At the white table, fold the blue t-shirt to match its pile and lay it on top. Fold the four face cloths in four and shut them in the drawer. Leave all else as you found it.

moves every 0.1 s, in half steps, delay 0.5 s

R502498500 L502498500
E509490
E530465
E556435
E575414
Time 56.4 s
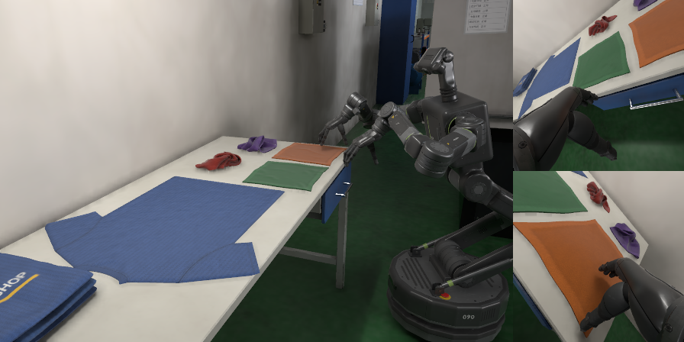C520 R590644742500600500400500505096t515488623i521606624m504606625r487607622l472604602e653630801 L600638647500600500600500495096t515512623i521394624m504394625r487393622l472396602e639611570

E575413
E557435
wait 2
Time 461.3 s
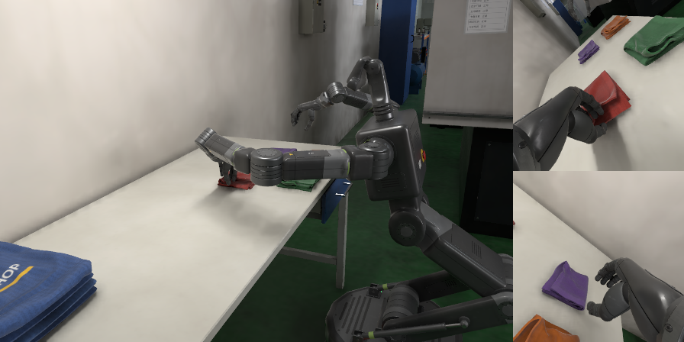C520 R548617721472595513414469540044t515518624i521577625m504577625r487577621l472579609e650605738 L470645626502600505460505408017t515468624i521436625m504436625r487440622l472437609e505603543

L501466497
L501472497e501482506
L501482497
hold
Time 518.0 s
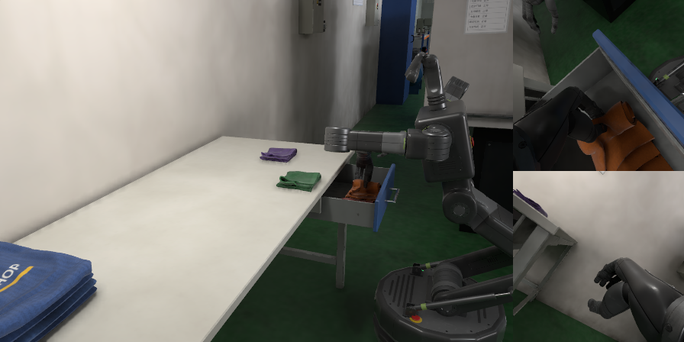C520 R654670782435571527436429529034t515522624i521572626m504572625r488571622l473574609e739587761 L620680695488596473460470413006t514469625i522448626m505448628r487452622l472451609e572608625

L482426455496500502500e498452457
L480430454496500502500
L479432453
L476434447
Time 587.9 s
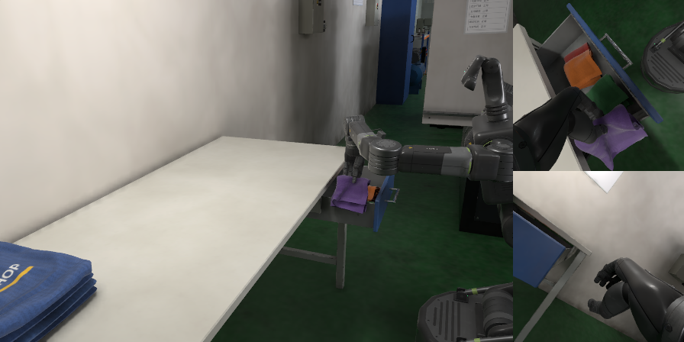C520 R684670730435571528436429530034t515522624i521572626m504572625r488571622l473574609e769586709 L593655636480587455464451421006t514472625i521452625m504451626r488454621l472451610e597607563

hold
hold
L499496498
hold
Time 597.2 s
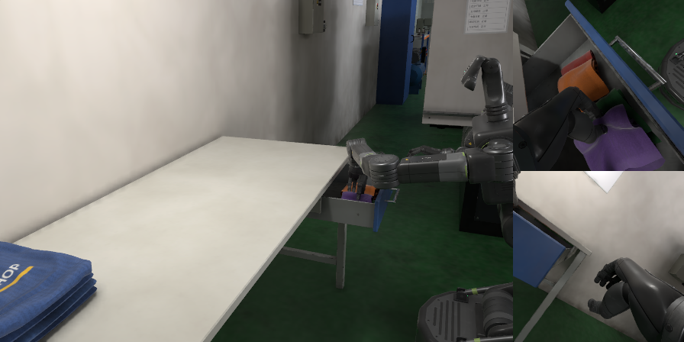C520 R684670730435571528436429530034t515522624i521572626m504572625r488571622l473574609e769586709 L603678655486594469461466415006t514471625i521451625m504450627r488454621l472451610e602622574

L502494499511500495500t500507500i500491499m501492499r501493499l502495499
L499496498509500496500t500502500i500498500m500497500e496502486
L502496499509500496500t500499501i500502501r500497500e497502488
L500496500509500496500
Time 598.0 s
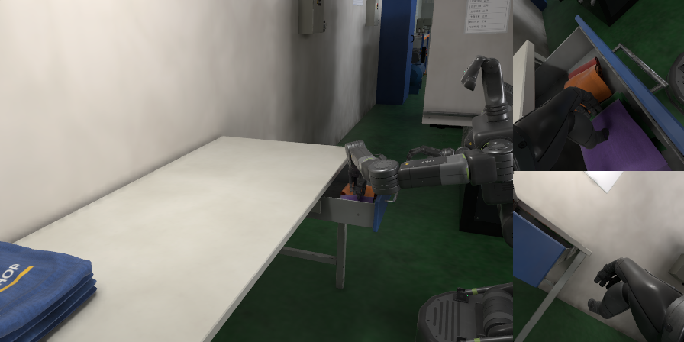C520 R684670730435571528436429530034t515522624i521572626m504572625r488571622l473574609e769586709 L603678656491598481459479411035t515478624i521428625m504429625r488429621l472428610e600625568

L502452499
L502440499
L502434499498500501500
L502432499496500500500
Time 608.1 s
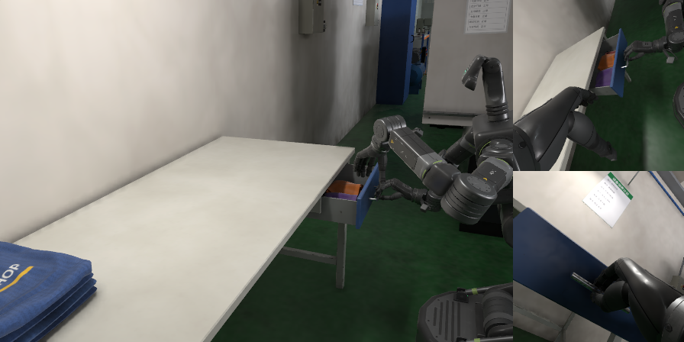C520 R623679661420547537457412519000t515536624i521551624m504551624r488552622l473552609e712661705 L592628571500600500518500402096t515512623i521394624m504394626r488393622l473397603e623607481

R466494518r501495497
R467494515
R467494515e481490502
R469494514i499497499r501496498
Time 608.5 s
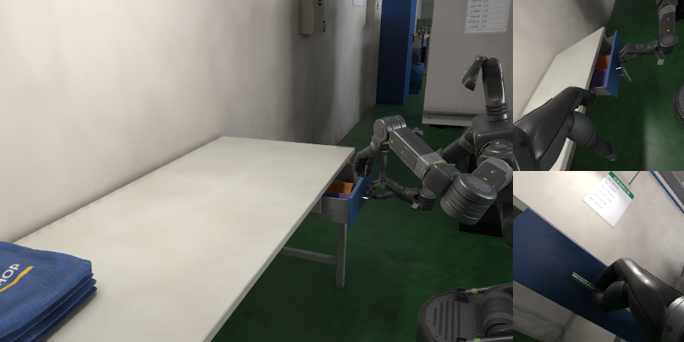C520 R614679665420547537457412519000t515536624i521551624m504551624r488552622l473552609e708660706 L592627571500600500518500402096t515512623i521394624m504394626r488393622l473397603e623607481

R471494513
R475494512
R477494513
R479494512
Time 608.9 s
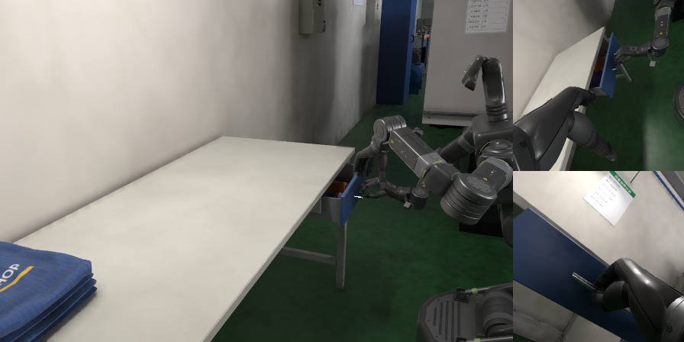C520 R609679668420547537457412519000t515536624i521551624m504551624r488552621l473552609e706659706 L592627571499600500518500402096t515512623i521394624m504394626r488393622l473397603e623607481

R480494509
R484494507
hold
Rt502520493
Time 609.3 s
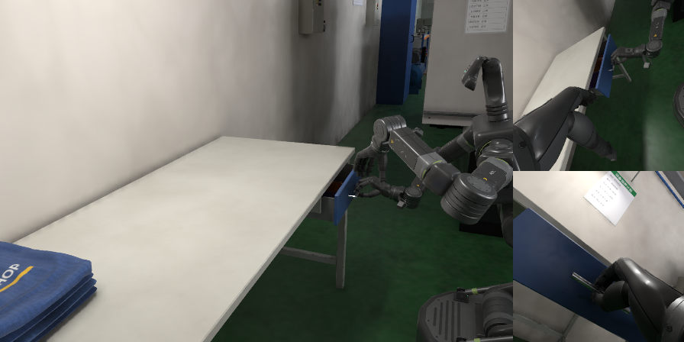C520 R603679670420547537457412519000t515536624i520551624m504551624r488552622l472552609e703658706 L592627571499600500518500402096t515512623i521394624m504394626r488393622l473397603e623607481

hold
hold
R496494502r500495497
R495494502t502520492
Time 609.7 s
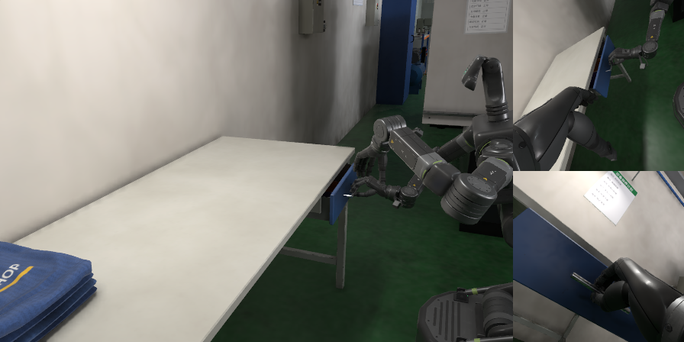C520 R600679672420547537457412519000t515536624i520551624m504551624r488552622l473552609e701658705 L592627571500600500518500402096t515512623i521394624m504394626r488393622l473397603e623607481

R491494504
R492494506
R490494507l501499500
R491494504
R489494505
R491494504
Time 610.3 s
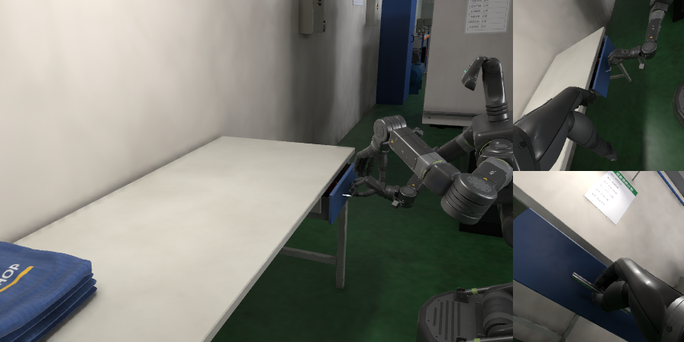C520 R599679672420547537457412519000t515537624i520551624m504551624r487552621l472552609e701658705 L592627571499600500518500402096t515512623i521394624m504394626r488393622l473397603e623607481

R490494507
R492494506
R489494505496500502500m501500500
R491494504e490492502
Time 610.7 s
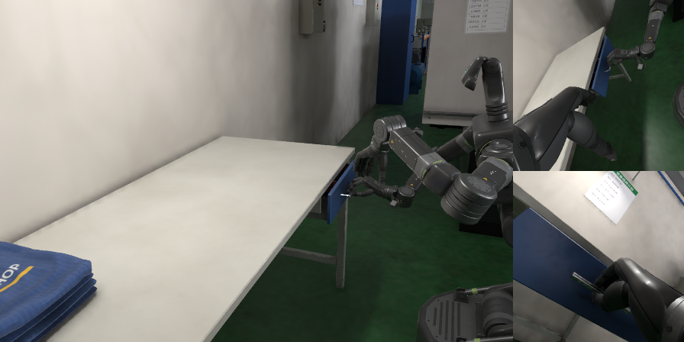C520 R597680673420547537457412519000t515537624i520551624m504551624r487552621l473552609e700658705 L592627571499600500518500402096t515512623i521394624m504394626r488393622l473397603e623607481

R492494506i500497499l500498499
R492494506
R489494505
R489494505m500497499l500499500
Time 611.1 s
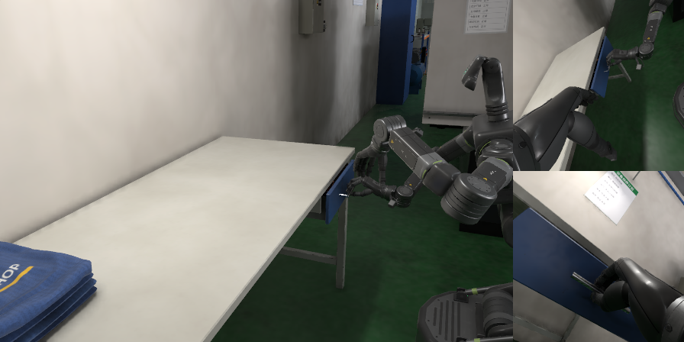C520 R596680674420547537457412519000t515537624i520551624m504551624r487552621l473552609e700657705 L592627571500600500518500402096t515512623i521394624m504394626r488393622l473397603e623607481

R491494504
R493494503
R495494502m500498498
R495494504
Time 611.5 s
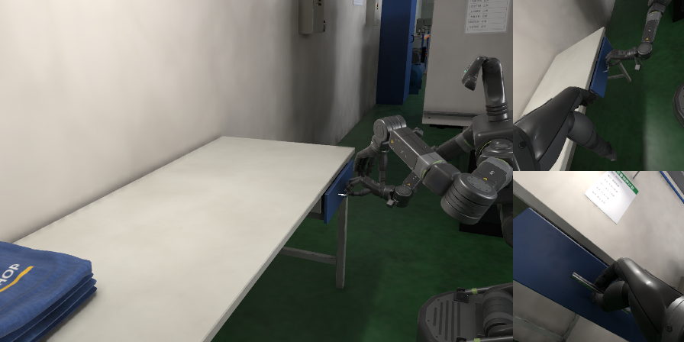C520 R595680674420547537457412519000t515537624i521551624m505551624r487552621l472552609e698657705 L592627571499600500518500402096t515512623i521394624m504394626r488393622l473397603e623607481

R492494506
R490494507l501498500
Ri500499500r501496498
R495492504i500495497r500501501l501498500
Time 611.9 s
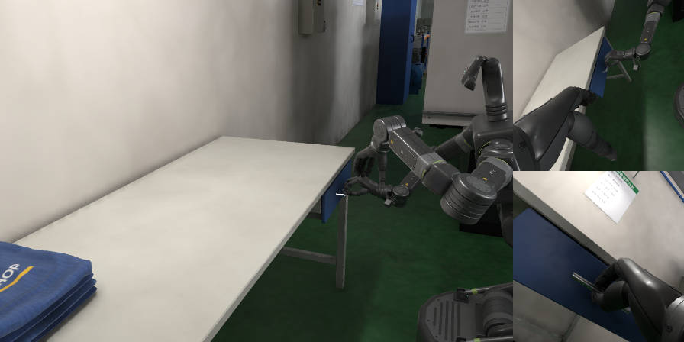C520 R593680675420547537457412519000t515537624i521551625m505550624r487552621l472552609e697656705 L592628571500600500518500402096t515512623i521394624m504394626r488393622l473397603e623607481

hold
hold
Rl500497499
Rt502515495i499499500m500502501r500502500l500499499
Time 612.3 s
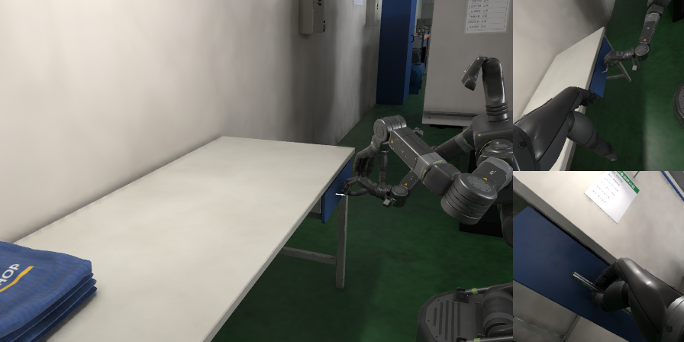C520 R592680676420547537457412519000t515538624i520550624m505549623r488549620l472554610e697656705 L592628571500600500518500402096t515512623i521394624m504394626r488393622l473397603e623607481

R501488502t501502499i500509502m499510502r499510501l499507500
R503488501t500488501i500515502m499514502r500517501l499515500
Rt500484501i501519502m500518502r500519501l500518500
R504494498t500485500i500516501m500515501
Rr500507500l501508499
R506500499t500497500
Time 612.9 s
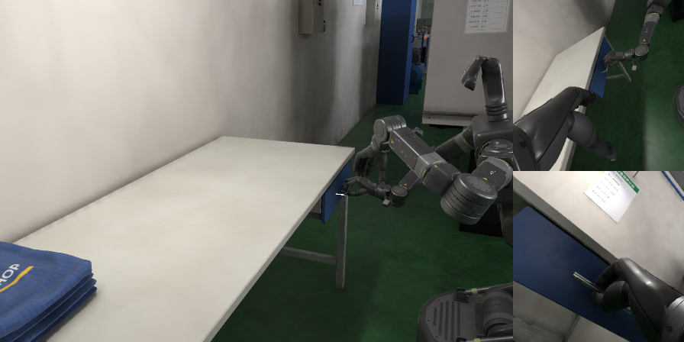C520 R591680676420547536457412520000t515538623i520549623m505550623r488551621l472554610e697656705 L592627571499600500518500402096t515512623i521394624m504394626r488393622l473397603e623607481

R504498500t500501500
R510494498l500501500
R517488494
R523486492
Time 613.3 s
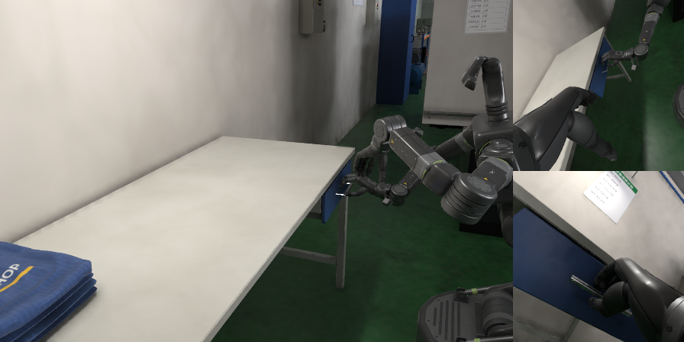C520 R591678676419546537458411520030t515524624i521568625m504568625r488570622l472571610e697656705 L592627571499600500518500402096t515512623i521394624m504394626r488393622l473397603e623607481

R523486492
R524486491
R524484491
R524484489e506494508
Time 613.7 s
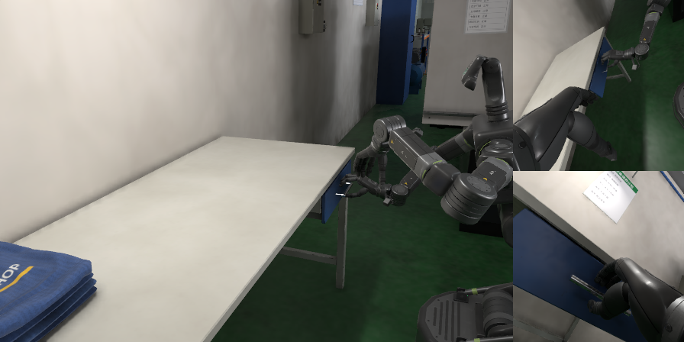C520 R592678675420547536458412520036t515521624i521572625m504572625r487573622l472574609e697656705 L592628571500600500518500402096t515512623i521394624m504394626r488393622l473397603e623607481

R524484491
R524486491
R524486491
R518488492
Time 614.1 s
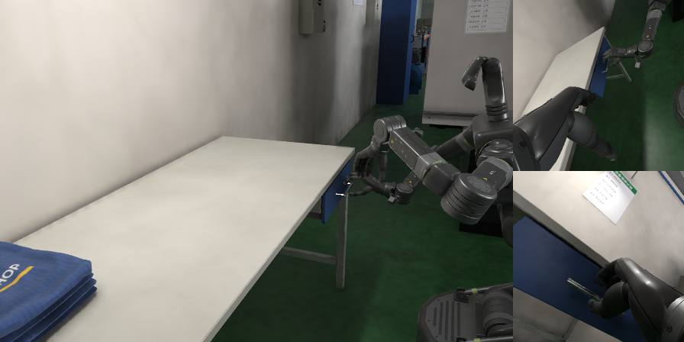C520 R596676674420547537458412520036t515521624i521572625m504572625r487573622l472575609e700656706 L592628571500600500518500402096t515512623i521394624m504394626r488393622l473397603e623607481

R509492496
hold
hold
R517496503t500497500i500503500m500503500r500503500l500503500
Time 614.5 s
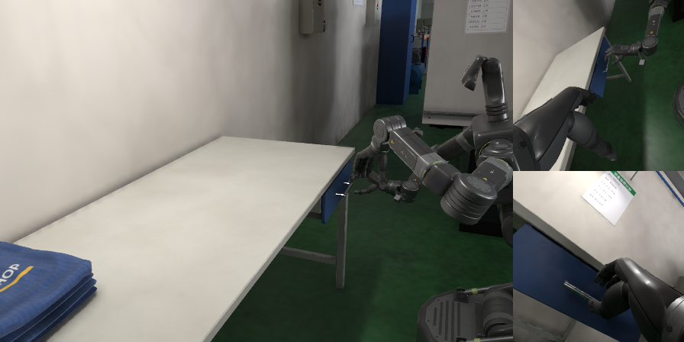C520 R601673671420547536458412520036t515521624i521572625m504572625r487573622l472575609e702655707 L592628571500600500518500402096t515512623i521394624m504394626r488393622l473397603e623607481

R534494507t500492500i500509500m500508500r500508500l500507500
R555492510499500498500t500486500i500514500m500513500r500513500l500513500
R566490514t500483500i500516500m500516500r500516500l501512500e547480525
R572490518499500498500t500482500i500517500m500517500r500517500l501512498e553474529
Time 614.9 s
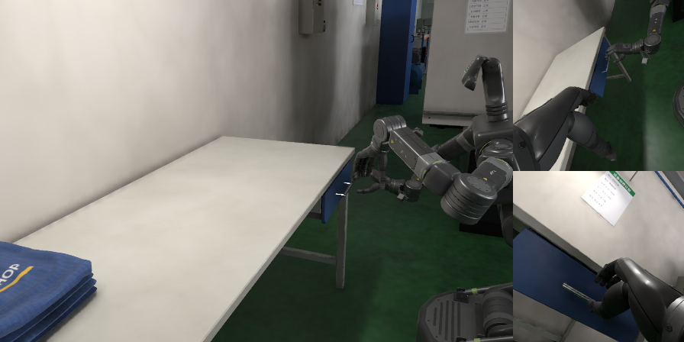C520 R603672670420547537458412520036t515521624i521572625m504572625r487573622l472575609e703656708 L592628571500600500518500402096t515512623i521394624m504394626r488393622l473397603e623607481

R572490522499500498500t500482500i500514501m500518500r500517500l500512495
R571492525498500496500t500485499i500514499m500515500r500514500l500511495
R571494529500500496500i500509498r500510499
R568494533500500496500l499507497
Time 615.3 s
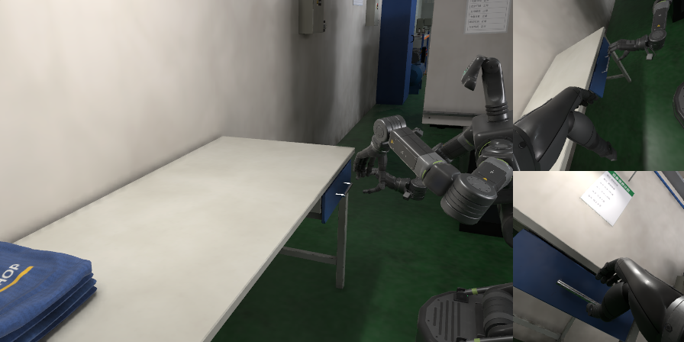C520 R611671671420548536457412521057t515511624i521583626m504583626r487583622l472586609e707655710 L592627571500600500518500402096t515512623i521394624m504394626r488393622l473397603e623607481

R566494538498500496500l499505497
R565494541498500496500
R563496542498500496500
R562496544498500495500
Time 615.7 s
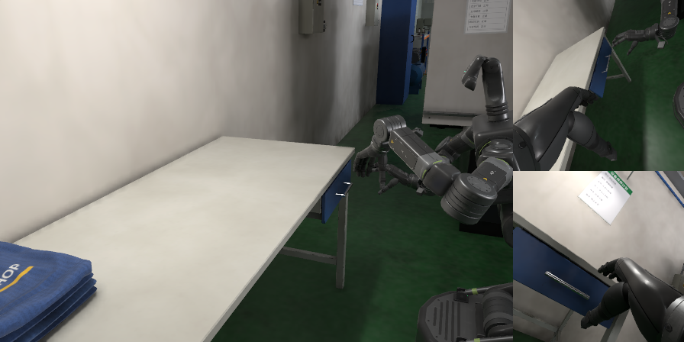C520 R627669677421550536455413521096t515489623i521604625m504605626r487605622l473600605e723647716 L592627571500600500518500402096t515512623i521394624m504394626r488393622l473397603e623607481

R558494546l500499501
R557496549498500495500
R553496548498500495500l500500501
R543496542498500496500
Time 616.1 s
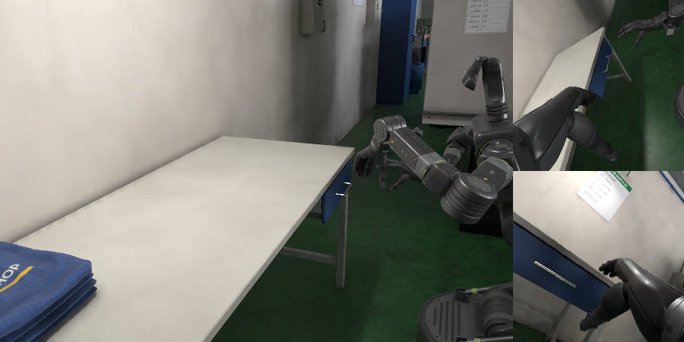C520 R639669684422552535452415522096t515488623i521606624m504606626r487607621l472605602e733640719 L592627571500600500518500402096t515512623i521394624m504394626r488393622l473397603e623607481

R530498532499500498500
R517500518499500498500
hold
hold
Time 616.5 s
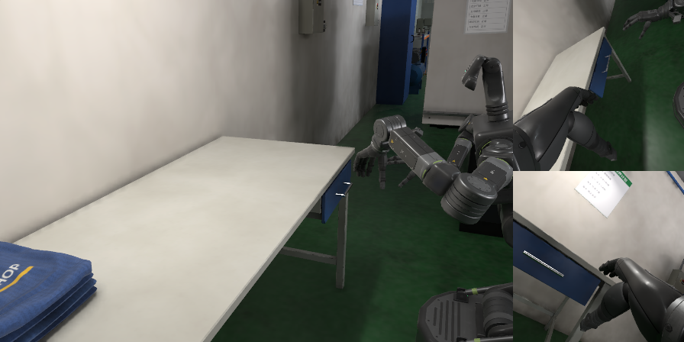C520 R652668695424556534449417523096t515488623i521606624m504606626r487607621l472604602e749622721 L592627571500600500518500402096t515512623i521394624m504394626r488393622l473397603e623607481

R499498498
hold
hold
hold
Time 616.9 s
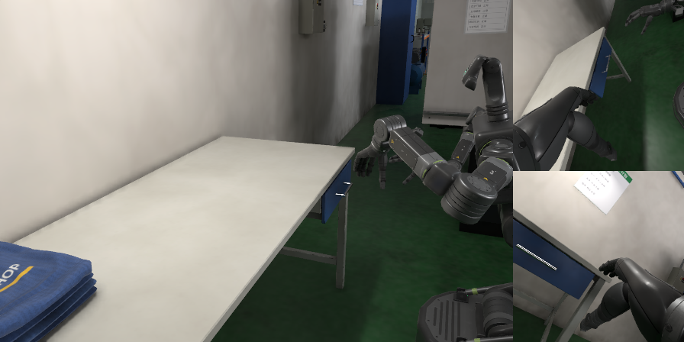C520 R656668699425557534448418524096t515488623i521606624m504606626r487607621l473603603e752616721 L592627571499600500518500402096t515512623i521394624m504394626r488393622l473397603e623607481

R499498498
hold
hold
hold
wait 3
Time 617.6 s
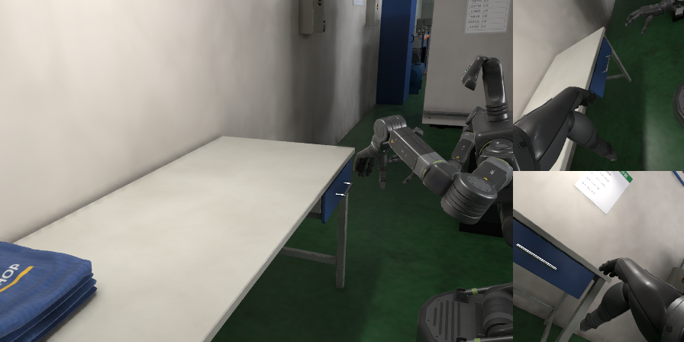C520 R656668699425557534448418524096t515488623i521606624m504606626r487607621l473603603e752616721 L592627571499600500518500402096t515512623i521394624m504394626r488393622l473397603e623607481

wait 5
E503497
E520479
E548448
E577415
E596394
E597393
E578415
E548448
